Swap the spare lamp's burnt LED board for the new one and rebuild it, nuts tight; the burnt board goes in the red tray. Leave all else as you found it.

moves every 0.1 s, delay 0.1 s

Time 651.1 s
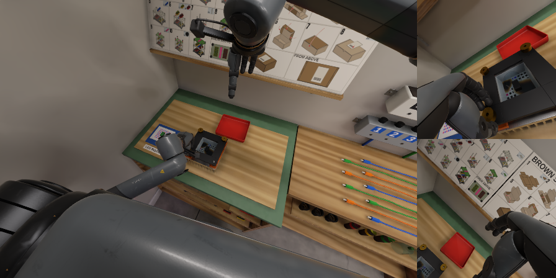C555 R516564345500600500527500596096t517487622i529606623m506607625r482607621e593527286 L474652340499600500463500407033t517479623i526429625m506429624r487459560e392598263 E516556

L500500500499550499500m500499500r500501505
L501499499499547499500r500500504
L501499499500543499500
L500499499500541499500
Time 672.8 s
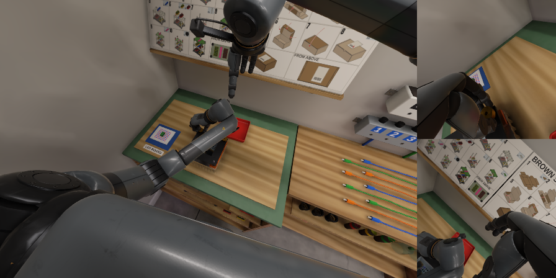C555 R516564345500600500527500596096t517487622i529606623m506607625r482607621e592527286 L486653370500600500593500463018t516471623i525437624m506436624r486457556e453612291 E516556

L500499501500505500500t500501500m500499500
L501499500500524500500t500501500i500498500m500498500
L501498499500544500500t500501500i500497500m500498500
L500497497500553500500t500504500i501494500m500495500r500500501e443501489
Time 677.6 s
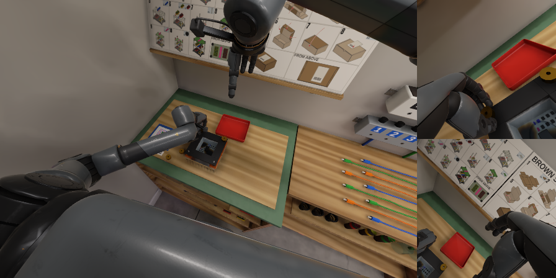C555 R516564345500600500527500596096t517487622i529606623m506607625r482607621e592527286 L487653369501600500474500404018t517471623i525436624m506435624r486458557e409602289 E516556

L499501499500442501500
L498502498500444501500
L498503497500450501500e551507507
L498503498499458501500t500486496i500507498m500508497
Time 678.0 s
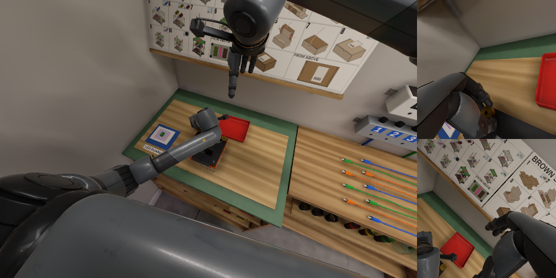C555 R516564345499600500527500596096t517487622i529606623m506607625r482607621e592527286 L486653369501600501564500423018t518470623i525435624m506435624r486458557e438613288 E516556

L497501500499466501500
L498499501499472501500
L498499501499483501500
hold
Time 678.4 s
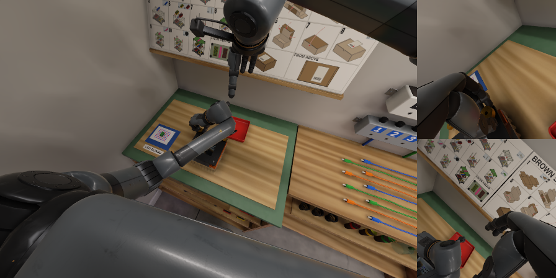C555 R516564345500600500527500596096t517487622i529606623m506607625r482607621e592527286 L486653369500600501592500461018t517471623i525436624m506435624r486458557e451611292 E516556

L498499500500499500500
hold
L499500499
hold
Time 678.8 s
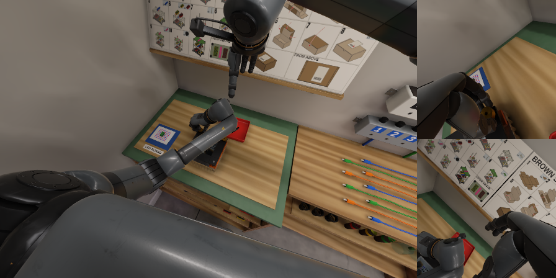C555 R516564345499600500527500596096t517487622i529606623m506607625r482607621e592527286 L486653370500600501593500464018t517471623i525437624m506436624r486458557e452611292 E516556

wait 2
L498499500500501500500t501486496i500504499m500506498
Lt500494498i500502499m500503499
L497500500500502500500t500501500i500499500m500499500
L498500500500506500500i500499500
L499498499500524500500t500501500i500498500m500498500
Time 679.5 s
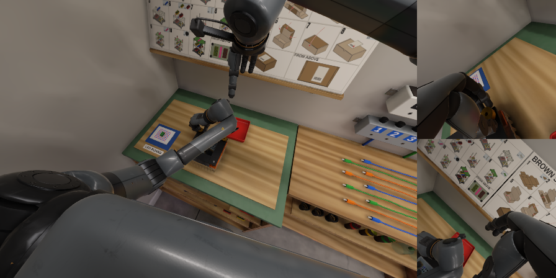C555 R516564345499600500527500596096t517487622i529606623m506607625r482607621e592527286 L486653370500600501592500460022t517474624i525436624m506435624r486458557e450612292 E516556

L500497498500544500500t500501500i500497500m500497500
L501498498500554500500t500503500i500496500m500496500e443499490
L501499498500556500500t500505500i501494501m500495501r500501504
L501499498500556500500t500504500r500501505
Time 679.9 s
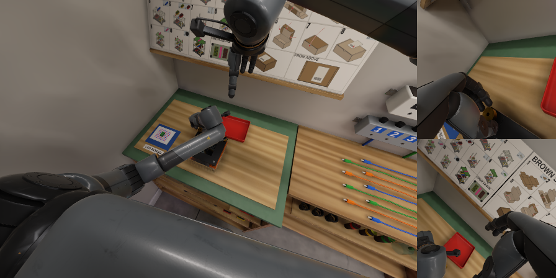C555 R516564345499600500527500596096t517487622i529606623m506607625r482607621e592527286 L487652370499600500541501409029t517477624i526431624m506430624r487458558e429612288 E516556

L501500499500556500500i500496500m500497500r500501505e444479499
L501500499500556499500i500498500r500501505
L500499499499556499500m500499500r500501505
L500499499500555499500
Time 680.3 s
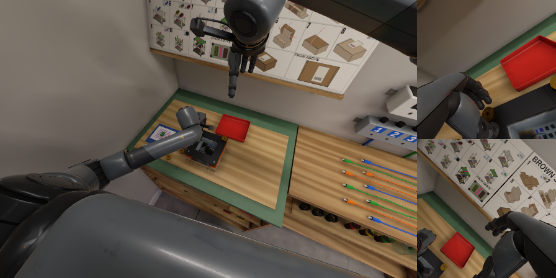C555 R516564345499600500527500596096t517487622i529606623m506607625r482607621e592527286 L487652369499600500459499409035t517479624i526428625m506428624r487460565e407600290 E516556

L500499499500553499500
L500499499499549499500
L500498500499546499500
L500498500500544499500
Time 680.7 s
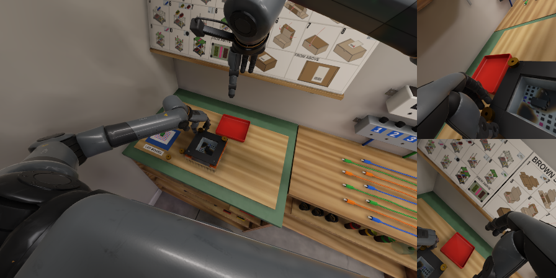C555 R516564345500600500527500596096t517487622i529606623m506607625r482607621e592527286 L486652369498600500408499461035t517479624i526427625m506427625r487460566e402583302 E516556

L500498500500545499500
L500497499499547499500
L500497499499550499500
L500498500500554499500
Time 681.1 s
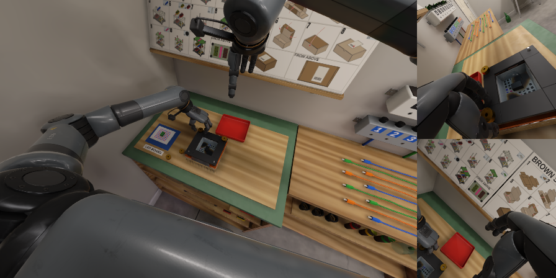C555 R516564345500600500527500596096t517487622i529606623m506607625r482607621e592527286 L486651369499600501405499530035t517479624i526427625m506427625r487460566e412580312 E516556

L500499501500556499500
L499500502499556500500
L500502501499554500500
L501503500500549500500
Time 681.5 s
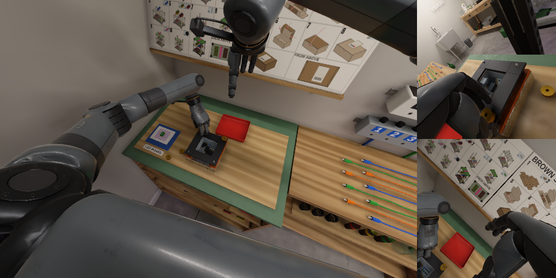C555 R516564345500600500527500596096t517487622i529606623m506607625r482607621e592526286 L485652369500600500458500591035t517479624i526427625m506427625r487460566e435578322 E516556

L501501500500530500500
L500499500500511501500
hold
L500500500
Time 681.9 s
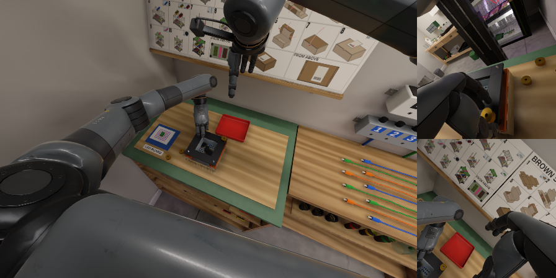C555 R516564345500600500527500596096t517487622i529606623m506607625r482607621e592527286 L485652369500600500483500599035t517479624i526427625m506427625r487460566e442577323 E516556

Lt500497500i500502500m500503500
Lt500491500i499508500m500508500
L501500500500499500500t500498500i500501500m500501500
Lt500493499i500503500m500503499r500500499
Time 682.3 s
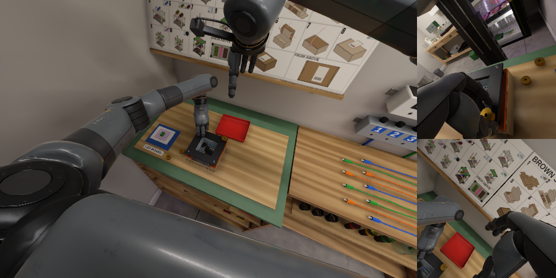C555 R516564345499600500527500596096t517487622i529606623m506607625r482607621e592527286 L485652369499600500483500598026t517475624i525432625m506432625r487460566e442577323 E516556

L500501500500499499500t501488497i500504499m500504498r500500497
L500500500500498499500t501484495i499508498m500507497
L501500499499494500500m500505498r500500497e496498500
L502499497499475500500t502485496i500505499m500507498r500500497
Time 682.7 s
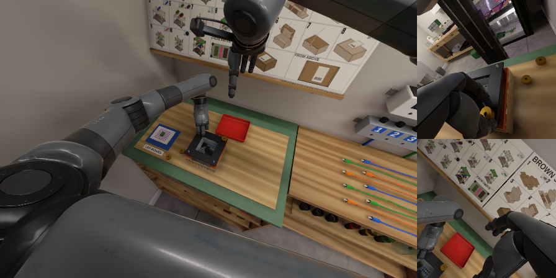C555 R516564345500600500527500596096t517487622i529606623m506607625r482607621e592526286 L485653369500600500478500598019t517471622i525436623m506434623r487460563e442577323 E516556

L502497496500454500500i500504499r500500497
L502497496500444500500m500506499r500500497e442508481
L503498496500442499500t501485496m500505499r500500497e442505476
L505499496500442499500
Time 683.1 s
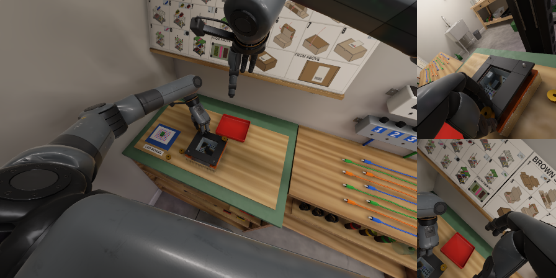C555 R516564345500600500527500596096t517487622i529606623m506607625r482607621e593527286 L486653369499600501416499555019t517471623i525437624m506435624r487460559e420580316 E516556

L505499497500443499500m500506498r500499498
L505499498500447499500
L504500499499452499500e473505475
L504500500500456499500r500499499e484517474
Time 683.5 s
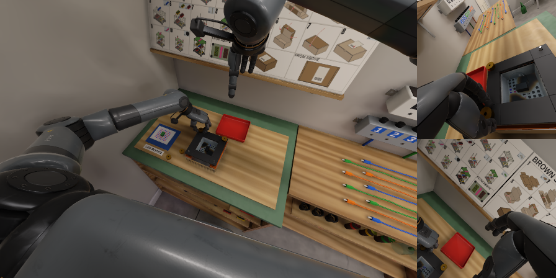C555 R516564345500600500527500596096t517487622i529606623m506607625r482607621e592527286 L487653369499600500402499478019t516471623i525437623m506435624r487459558e404581305 E516556

L503499501501457499500e492525473
L501499502501454499500
L500499503500451499500
L500499502500447500500
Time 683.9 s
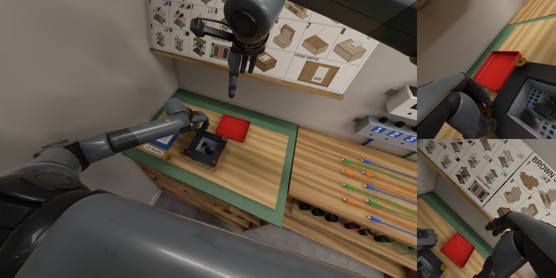C555 R516564345500600500527500596096t517487622i529606623m506607625r482607621e592527286 L487652369500600499438499422019t517471623i525437623m506435624r487458557e404594293 E516556

L500500502501443501500
L500500501501441501500
L500500500501441500500
L499501499500442501500
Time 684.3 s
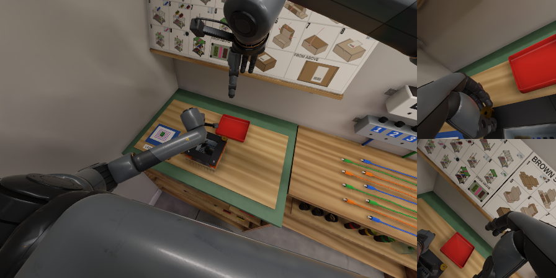C555 R516564345500600500527500596096t517487622i529606623m506607625r482607621e592527286 L487653369501600500520499402019t517470623i525436624m506434624r487458557e422610286 E516556

L498502498500445501500e556512505
L498503498500451501500
L497503498499458501500e542500509
L497501500499466501500e532495513
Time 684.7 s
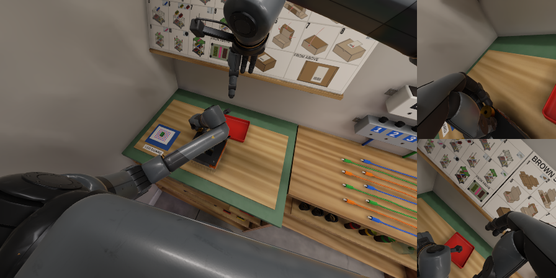C555 R516564345499600500527500596096t517487622i529606623m506607625r482607621e592527286 L486653369501600501580499440018t518470623i525435624m506434624r487458557e443613289 E516556

L498499502499473501500t500488496m500507497r500499500
L498499501499484501500
hold
hold
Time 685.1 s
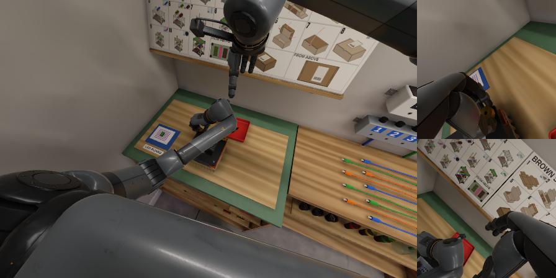C555 R516564345499600500527500596096t517487622i529606623m506607625r482607621e592527286 L486653370500600500593500462019t517471623i525436624m506435624r486457557e451611292 E516556

L498499500t501490497i500503499m500505498
Lt500496500i500501500m500502500
L498499500500501500500t500501500i500499500m500499500
L498499500500505500500i500498500m500498500
L499499499500524500500t500501499i500497500m500498500
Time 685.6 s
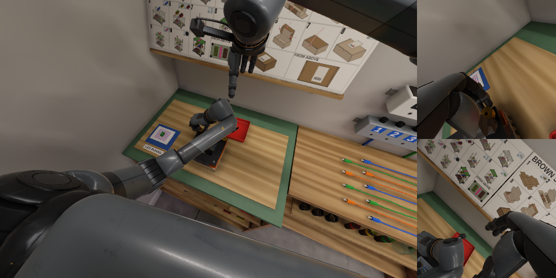C555 R516564345499600500527500596096t517487622i529606623m506607625r482607621e592527286 L486653370500600500591500459022t517474623i525435624m506434624r486457557e450612292 E516556

L500498498500544500500t500501499i500497500m500497500e452504491
L501497498501554499500t500503500i500496500m500496500
L501498498501555499500t500503500
L501499498500555500500r500501501e443484495
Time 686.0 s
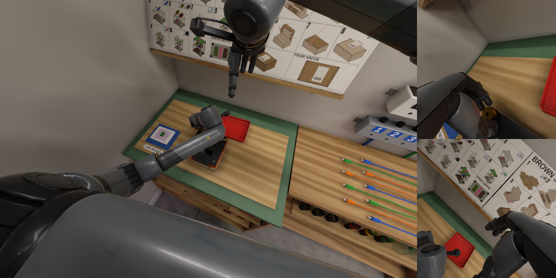C555 R516564345499600500527500596096t517487622i529606623m506607625r482607621e592527286 L487652370500600500541500409029t517476623i526431624m506430624r486457557e428611288 E516556

L501499499500556500500t500502500i500498500m500499500r500501505
L501499499500556499500t500502501i500498501m500499501r500501505
R501500500 L501500499500556499500i500498501m500499501r500501505e457465511
L500499499500554499500r500501505
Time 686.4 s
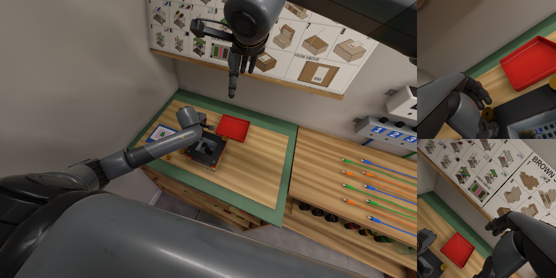C555 R516564345499600500527500596096t517487622i529606623m506607625r482607621e592527286 L487652369499600500459499409034t517479624i526428624m506428625r487459562e407599290 E516556

L499498499500551498500i500499500m500499500r500501504
R500500500 L499498499500548498500r500501503
L499498500500545499500
L500498500499544499500
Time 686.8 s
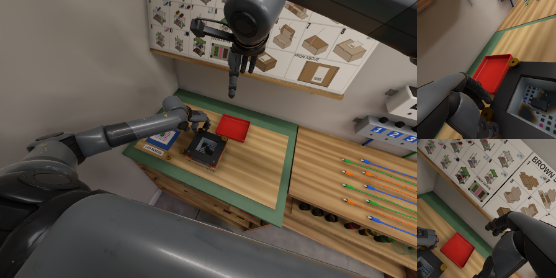C555 R516564345500600500527500596096t517487622i529606623m506607625r482607621e592527286 L486652369499600501408499460035t517479624i526427625m506427625r487460566e401582302 E516556

L501498500499545499500
L501498500500547499500
L500498500500550499500
L500498500499553499500
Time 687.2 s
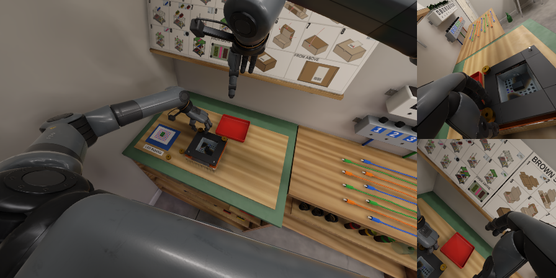C555 R516564345500600500527500596096t517487622i529606623m506607625r482607621e592527286 L486652369499600501404499529035t517479624i526427625m506427625r487460567e412579312 E516556

L500499501499555499500
L499500501500556500500
L500502500500554500500
L501502500500550500500
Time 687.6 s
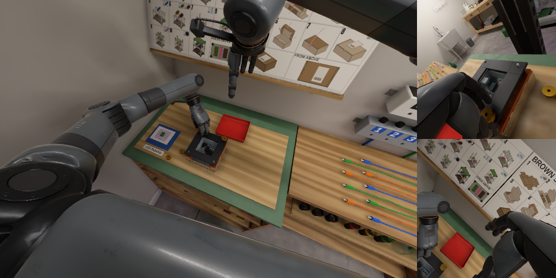C555 R516564345500600500527500596096t517487622i529606623m506607625r482607621e592527286 L485652369501600500456500590035t517479624i526427625m506427625r487460567e435578322 E516556

L501501500500532501500
L501500500500512501500
hold
L499499500
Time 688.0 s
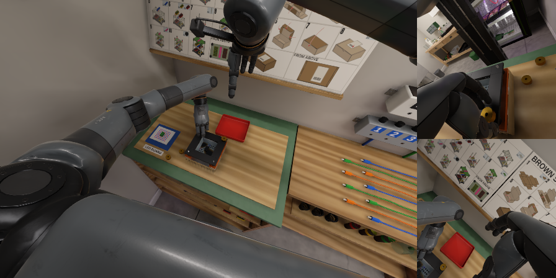C555 R516564345500600500527500596096t517487622i529606623m506607625r482607621e592527286 L486653369500600500484500599035t517479624i526427625m506427625r487460567e443577323 E516556

Lt500497500i500502500m500502500
Lt500494500i499507500m500508500
L501500499500499500500i499510500m500505500
Lt500495500i500505500m500505500
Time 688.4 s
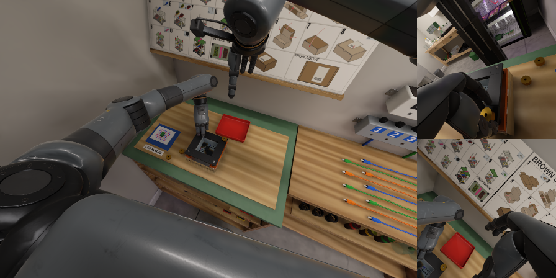C555 R516564345499600500527500596096t517487622i529606623m506607625r482607621e592527286 L485653369500600500483500599025t517475624i525434625m506433625r487460567e443577323 E516556

L500499500500499500500t500499500i500499500m500501500
L500499500500498500500t500495498i500500499m500502499r500500499
L500500499500496501500t501489497i500504499m500504498r500500497
L501499498500477501500t501484495i499507498m500507497e478501497
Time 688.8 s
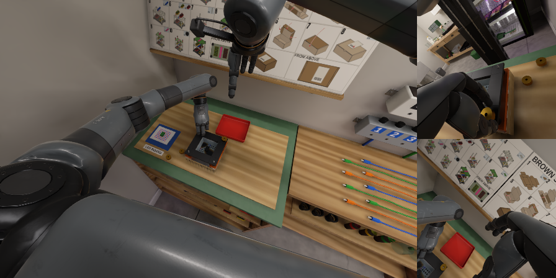C555 R516564345500600500527500596096t517487622i529606623m506607625r482607621e592527286 L485653369500600500479500598021t517473623i525436624m506435624r487460565e442577323 E516556

L502498497500455500500t502484496r500500497
L502498497500445499500t501484496i500505499m500507498r500500497
L503498497500442499500r500500497e442506477
L504498497500442500500r500500497
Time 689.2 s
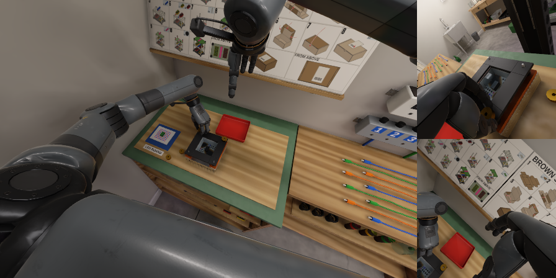C555 R516564345500600500527500596096t517487622i529606623m506607625r482607621e593527286 L486652369499600500417499556019t516472623i525438624m506436624r487460561e421580316 E516556

L505499497500443500500t502484496r500500497
L504499498500447499500t503483495i500505498m500508497
L503500499501452499500e472504475
L502500500501456499500r500499499e482516473
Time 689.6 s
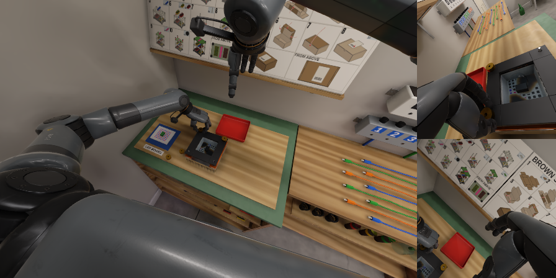C555 R516564345499600500527500596096t517487622i529606623m506607625r482607621e592527286 L487652369499600500402498480018t516472623i525439623m506436624r487460558e404580305 E516556

L501499501501457499500
L500499502501455500500
L499499503501452500500r500499499e510539471
L499499502501447500500
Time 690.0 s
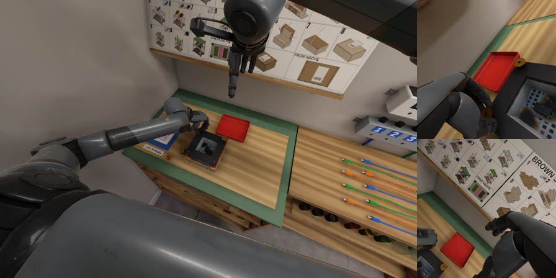C555 R516564345499600500527500596096t517487622i529606623m506607625r482607621e592527286 L487652369500600499436499423018t517471623i525438623m506436624r487459558e403593294 E516556

L499500501501443500500
L499500501501442501500
L499500500500442501500e551528496
L499501499500443501500
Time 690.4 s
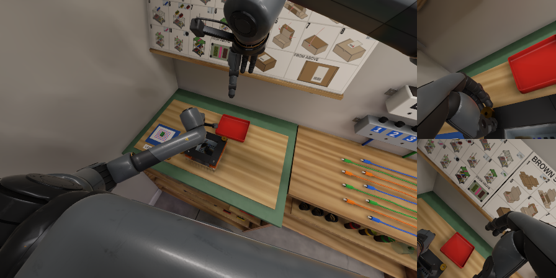C555 R516564345500600500527500596096t517487622i529606623m506607625r482607621e592527286 L487652369501600500518499402018t518471623i525437624m506435624r487458557e421609287 E516556

L498502497500444502500
L497503497500451502500t500485496i499507499m500509497r500499499
L497503497499459501500e541500509
L497501499499466501500e530495513
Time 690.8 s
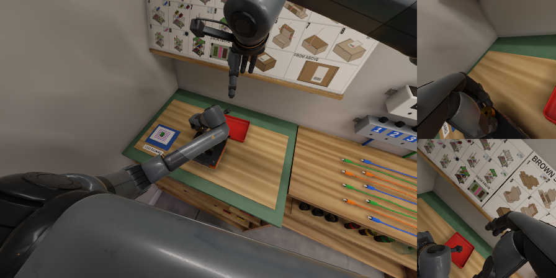C555 R516564345499600500527500596096t517487622i529606623m506607625r482607621e592527286 L486653369500600501580500440018t518470623i525436624m506435624r486457556e443613289 E516556

L498500501499473501500
L498500500499484500500
L498500499499494500500
hold
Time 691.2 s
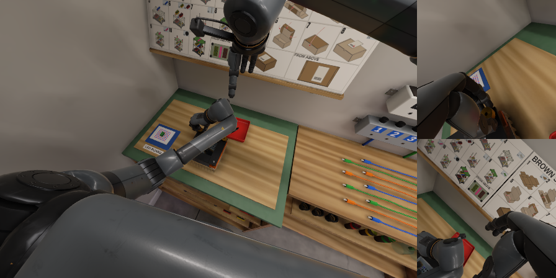C555 R516564345499600500527500596096t517487622i529606623m506607625r482607621e592526286 L486652370500600501593500464018t517472623i525438624m506436624r486457556e451611292 E516556

hold
L499499499500500500500
hold
hold
hold
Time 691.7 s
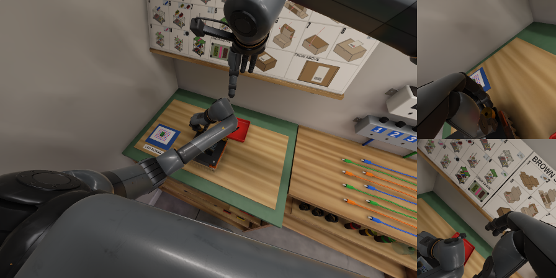C555 R516564345499600500527500596096t517487622i529606623m506607625r482607621e592527286 L486652370500600501593501464018t517472623i525438624m506436624r486457556e451611292 E516556

L499500499499502500500t500489497i500504498m500505498
L498500500t500498500i500501500m500501500
L498500500499502500500t500501500i500499500m500499500
L498500499499506500500t500501500i500498500m500498500
L499499499500525500500t500501500i500498500m500498500
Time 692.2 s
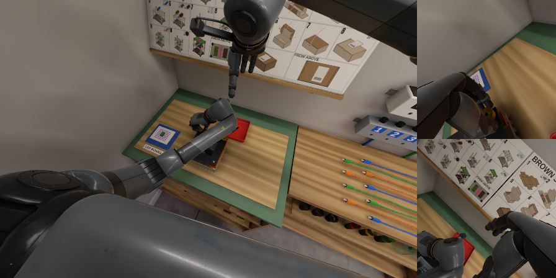C555 R516564345499600500527500596096t517487622i529606623m506607625r482607621e592527286 L486652370500600501593500463021t517474624i525437624m506435625r486457556e451611293 E516556

L501498498500545500500t500501500i500497500m500497500
L501498498500554500500t499506499i501492500m500494500r500501503e443499491
L500498498500556500500t499505499r500502506
L500499499499556500500m500496500r500503507
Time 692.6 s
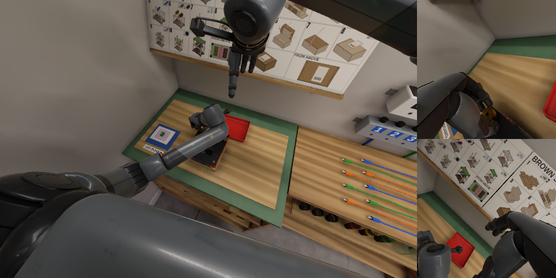C555 R516564345499600500527500596096t517487622i529606623m506607625r482607621e592527286 L486651370499600501550501414031t517478624i526431624m506430625r487458558e428611289 E516556

L502500499499557499500r500501506e445478499
L501500499500556499500r500500504
L500499499500556499500t500500501i500499500r500500503
L500499498500555499500e465457519
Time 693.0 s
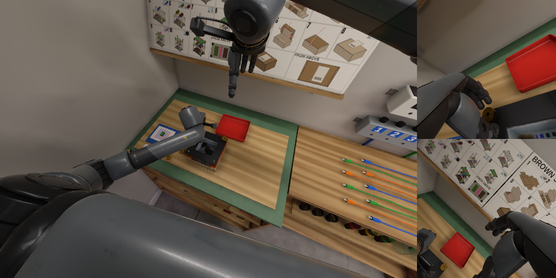C555 R516564345499600500527500596096t517487622i529606623m506607625r482607621e592526286 L487651369499600500469499405035t517480623i526428624m506427625r487460565e407600290 E516556

L500499499500554499500t500499500r500500501
L500499499500550499500
L500498500499546499500
L500498500499545499500
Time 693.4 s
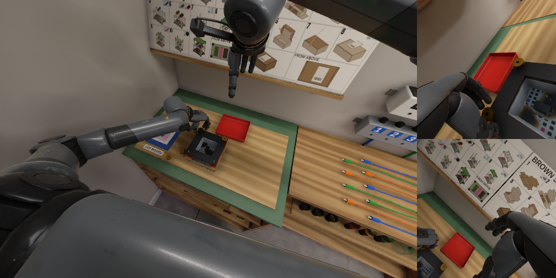C555 R516564345500600500527500596096t517487622i529606623m506607625r482607621e592527286 L487651369498600500412499453035t517479623i526427624m506427625r487460567e402582303 E516556

L500497500500546499500
L500498499500547498500
L500498500499550498500
L499498500499554499500
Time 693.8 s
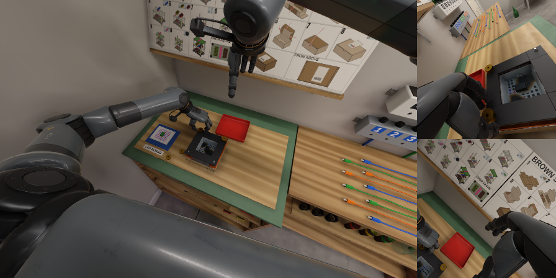C555 R516564345500600500527500596096t517487622i529606623m506607625r482607621e592527286 L486651369499600500402499521035t517479623i526427624m506427625r487460567e413579313 E516556

L499499501500556499500
L499500502500555499500
L500502501500554500500
L500503500500549500500
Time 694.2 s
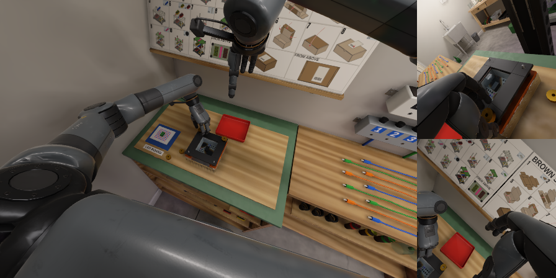C555 R516564345500600500527500596096t517487622i529606623m506607625r482607621e592527286 L485651369500600500449500586035t517479623i526427624m506427625r487460567e435578322 E516556

L501501500500531500500
hold
L499499500500502500500
hold
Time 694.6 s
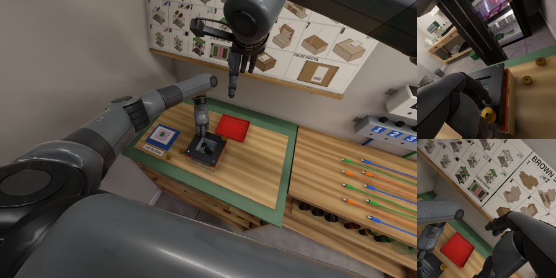C555 R516564345499600500527500596096t517487622i529606623m506607625r482607621e592527286 L485652369500600500483500599035t517479623i526427624m506427625r487460567e442577323 E516556

L500500500t500498500i500502500m500503500
Lt500492500i499507500m500508500
L501500500500499500500t500498500i500502500m500502500
Lt500495499i500502500m500502499r500500499
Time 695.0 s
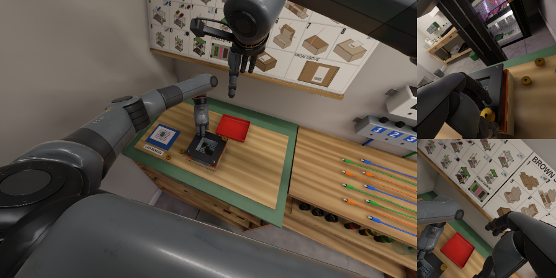C555 R516564345500600500527500596096t517487622i529606623m506607625r482607621e592527286 L485652369500600500483500599027t517475623i525431624m506432625r487460567e443577323 E516556

L499500500500498500500t501490498i500503499m500503498r500500497
Lt501484496i499507499m500507498
L500500499500495500500r500500497
L502499498500476500500t501486496i500505499m500506498r500500497e477501497
